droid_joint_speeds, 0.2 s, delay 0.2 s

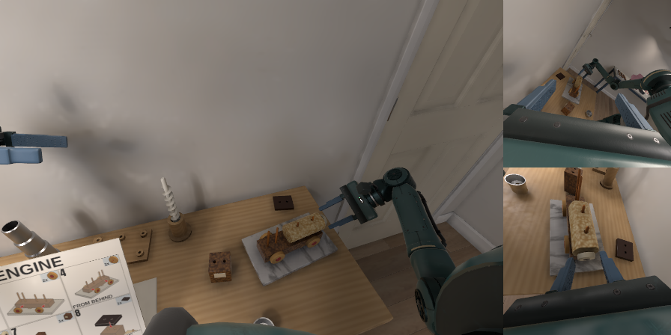R joints 15 27 20 67 67 -101 52, 443 -365 869, 19 73 -65, 91 12 39, 46. L joints 44 41 -13 88 -61 89 -31, 491 199 1212, 3 -96 -27, -91 -14 39, 110. Torso joints 496. Base. Head -17 41. Camera 110 -25 1432, 72 -22 -66, -29 -96 0

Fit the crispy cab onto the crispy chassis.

[-0.20, 0.37, -0.26, 0.81, 0.42, 0.22, -0.20, 0.58, 0.00, 0.00, 0.00, -0.01, 0.00, 0.00, 0.00, 0.00, 0.000, 0.000, 0.000, 0.00, 0.00, 0.00]
